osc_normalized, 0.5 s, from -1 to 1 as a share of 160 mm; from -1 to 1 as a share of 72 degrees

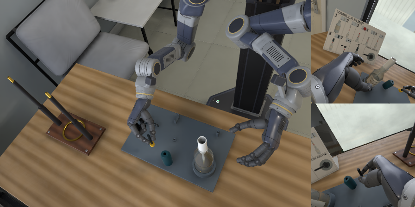R 542 -199 98, 42 64 -64, 83 -55 0, 0, tips 15 37 124, 16 57 125, 6 44 68, -10 41 60, -21 40 54. L 478 70 162, 46 -73 -50, -85 -53 0, 76, tips 15 -1 124, 21 -92 126, 4 -93 125, -12 -93 122, -28 -94 108. Base. Camera 773 108 842, -40 -39 -83, -46 87 -19

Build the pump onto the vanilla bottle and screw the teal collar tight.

[-0.029, 0.405, 0.574, -0.001, 0.002, 0.076, 1.00, 0.000, 0.000, 0.000, 0.000, 0.000, 0.000, 0.000, 0.000, 0.000, 0.000, 0.000, 0.000, 0.000, 0.000, 0.000, 0.000, 0.000, 0.000, 0.000, 0.000, 0.000, -0.59, 0.000, 0.000, 0.000, 0.000, 0.000, 0.000, 0.000, 0.000, 0.000, 0.000, 0.000, 0.000, 0.000, 0.000, 0.000, 0.000, 0.000, 0.000]
